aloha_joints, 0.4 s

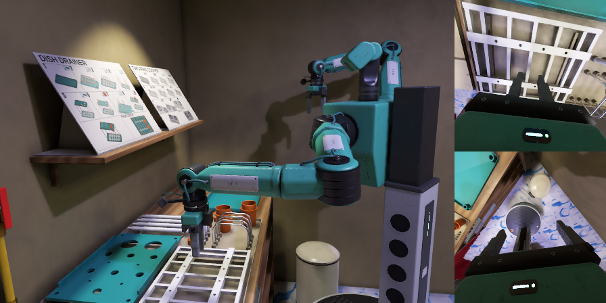R joints 162 37 -132 120 -39 79 -123, 399 -178 425, 0 0 -100, 0 -100 0, 110. L joints 101 128 -103 103 82 -88 12, 168 748 105, -1 0 -100, 59 -81 -1, 32. Torso joints 600. Base. Camera -530 1232 546, 74 -64 -19, -66 -75 -4
[1.760, 2.243, -1.790, 1.801, 1.431, -1.539, 0.209, 0.29, 2.825, 0.646, -2.295, 2.098, -0.676, 1.379, -2.155, 1.00, 0.600, 0.000, 0.000, 0.000]

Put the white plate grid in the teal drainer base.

[1.774, 2.260, -1.863, 1.794, 1.413, -1.471, 0.209, 0.29, 2.825, 0.646, -2.295, 2.098, -0.676, 1.379, -2.155, 1.00, 0.600, 0.000, 0.000, 0.000]
